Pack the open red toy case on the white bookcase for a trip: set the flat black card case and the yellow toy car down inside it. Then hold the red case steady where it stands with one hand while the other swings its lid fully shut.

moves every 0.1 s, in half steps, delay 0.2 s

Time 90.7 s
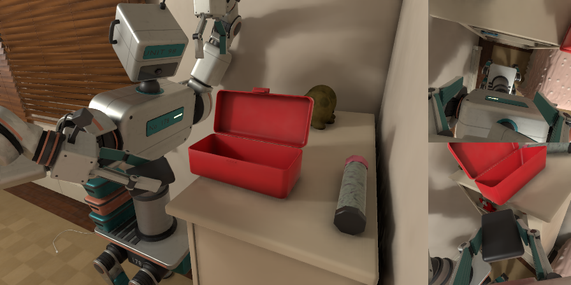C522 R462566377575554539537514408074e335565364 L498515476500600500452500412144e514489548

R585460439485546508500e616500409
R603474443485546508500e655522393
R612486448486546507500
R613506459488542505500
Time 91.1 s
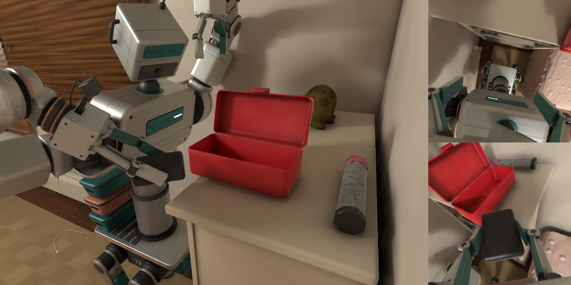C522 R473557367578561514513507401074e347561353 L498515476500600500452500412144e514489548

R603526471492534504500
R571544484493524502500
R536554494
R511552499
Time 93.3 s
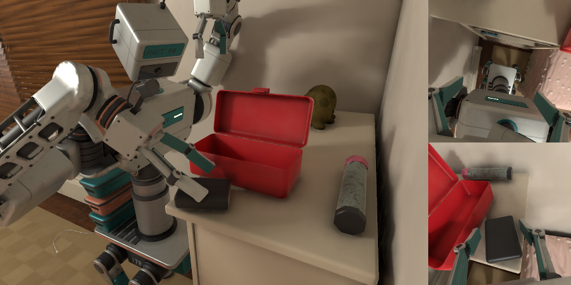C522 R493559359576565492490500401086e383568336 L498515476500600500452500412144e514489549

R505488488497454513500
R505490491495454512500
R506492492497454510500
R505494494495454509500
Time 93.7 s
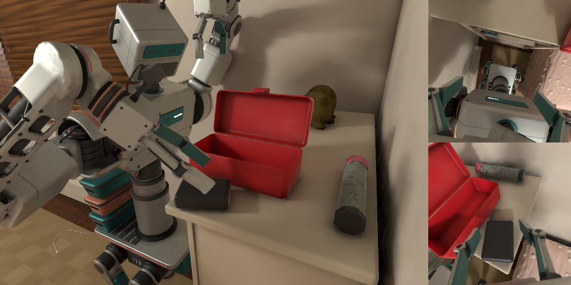C522 R494555357571570508513498401086e388568335 L498515476500600500452500412144e514489549

R507496495495452509500
R505496497495452509500
R505498497495452509500
R504498498495452506500
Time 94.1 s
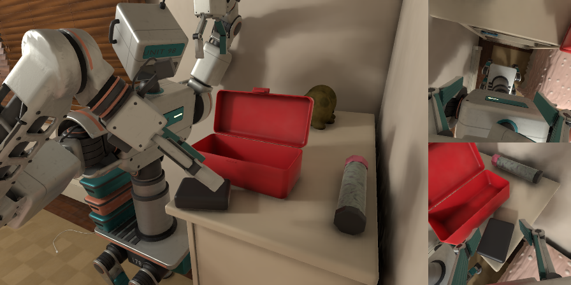C522 R495554356562574525539498408086e395566334 L498515476500600500452500412144e514489549

R503500497495454506500
R501500498495454506500
R500502497495452506500
R500504497496452505500
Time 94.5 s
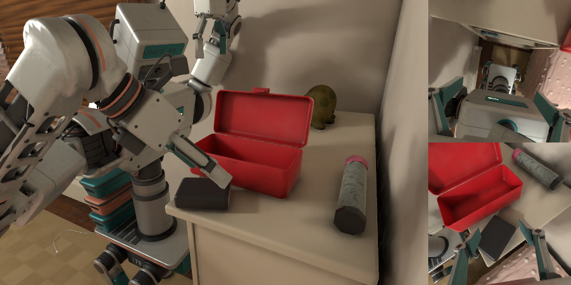C522 R495554355550577538563498422086e403563334 L498515476500600500452500412144e514489549

R498504499496452505500
R498506499497452503500
R497506500497452503500
R496508499497452503500
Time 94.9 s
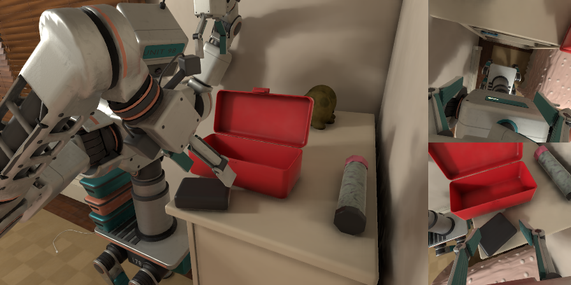C522 R495554355536580548581499442086e409558335 L498515476500600500452500412144e514489549

R493510499499452502500
R493508499499454502500
R493508499500458500500
R496506499500468500500
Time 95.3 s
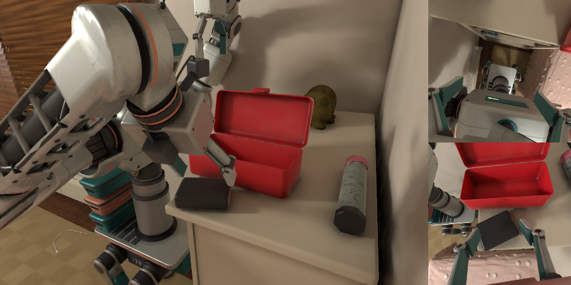C522 R495556355520581555594500466086e415551337 L498515476500600500452500412144e514489549

R497504500500480500500e505472509
R498502499
hold
hold
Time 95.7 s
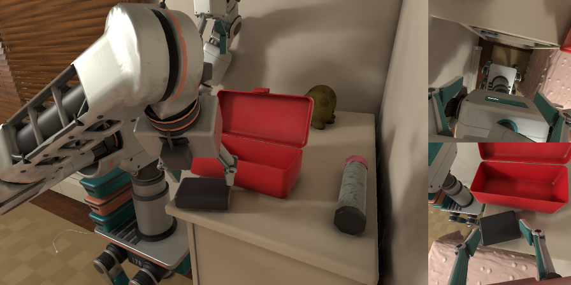C522 R494557355509581559599500485086e418546339 L498515476500600500452500412144e514489549

hold
R500500500500500500534
R500500500
hold
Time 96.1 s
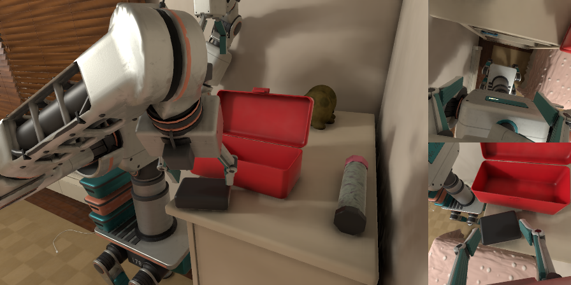C522 R494557355508581559599500487086e418544339 L498515476500600500452500412144e514489549

hold
hold
hold
R500502503
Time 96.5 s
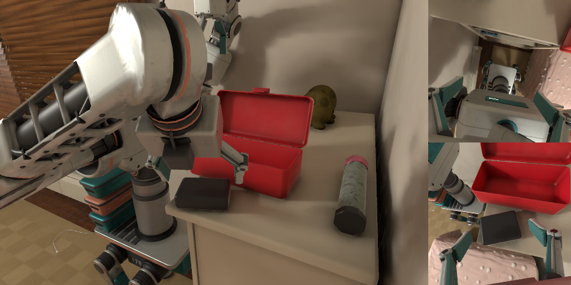C522 R494557355508581559599500487120e418544339 L498515476500600500452500412144e514489549

R500520513
R499542523e483530489
R499552526
R499550523
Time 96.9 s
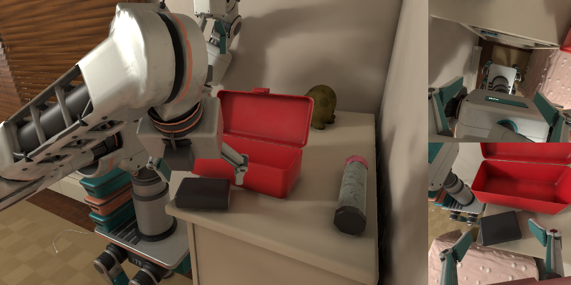C522 R494558356508581558599500487120e418545339 L498515476500600500452500412144e514489549

R500538518
R500530513500502500500
R499518507
R500510503
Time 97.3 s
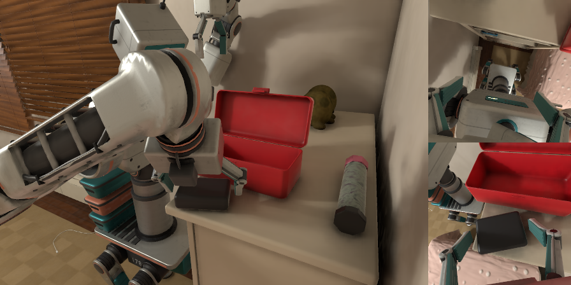C522 R494566359508581558599500487120e415551337 L498515476500600500452500412144e514489548

hold
hold
hold
R500500500500500500460
R500500500500500500460
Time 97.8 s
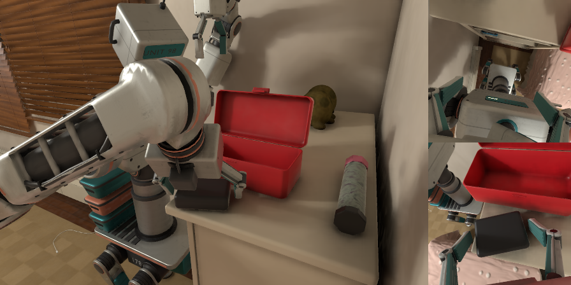C522 R493568360508581558599500486120e414553336 L498515476500600500452500412144e514489549

R500500500500500500460
R500500500500500500460
R500500500500500500490
R500500500500500500490
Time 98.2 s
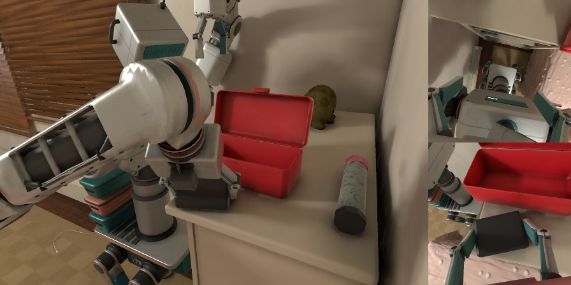C522 R494568360508581558599500486099e414553336 L498515476500600500452500412144e514489548

R500498500503500500490
R500492497506500500500
R500484494511500499500
R500476494515500497500
R500476494517500496500
R500482497513500497500
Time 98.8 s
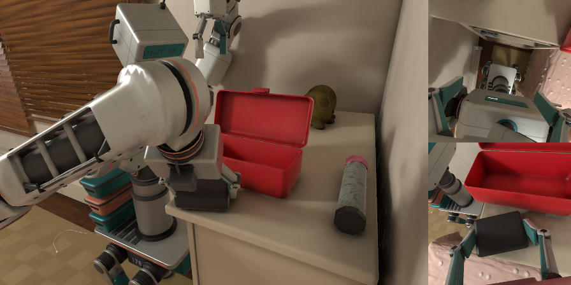C522 R494567360508579560599500486099e414553336 L498515476500600500452500412144e514489548

hold
hold
R500498500
hold
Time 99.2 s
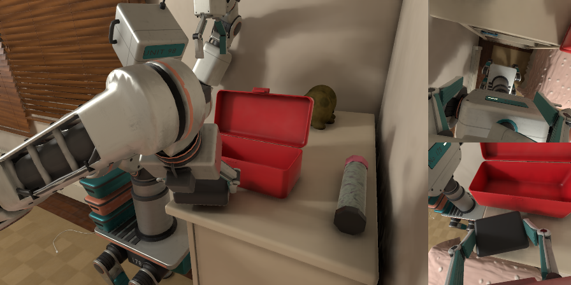C522 R493564359510574566599500486099e415553336 L498515476500600500452500412144e514489549

R498496499
R494474498499506502500
R490446497497516500500
R497418510494526500500
R510404532492534501500
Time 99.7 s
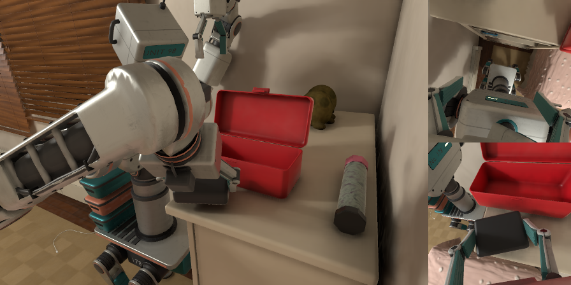C522 R493563359510574566599500486099e415552337 L498515476500600500452500412144e514489548

R532420561490536502500
R551442585490536502500
R563472600492532504500
R567492606493530502500
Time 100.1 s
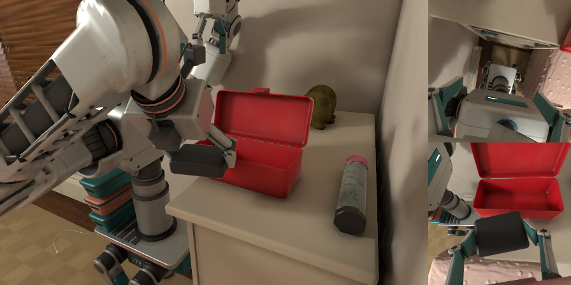C522 R494549363520577560595500469099e415548338 L498515476500600500452500412144e514489549

R561506601496526502500
R553512589499524502500
R535512561
R520508532
